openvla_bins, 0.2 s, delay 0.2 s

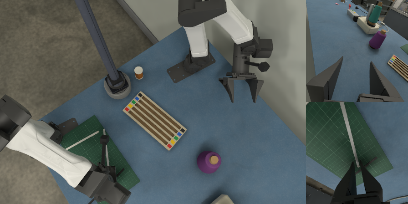R -156 243 870, 1 37 93, 99 -16 5, 17. L 313 -9 863, -1 99 17, -100 0 -6, 75. Camera 1772, 0 -31 -95

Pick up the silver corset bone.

127 128 128 127 127 127 12 128 128 128 128 128 128 255
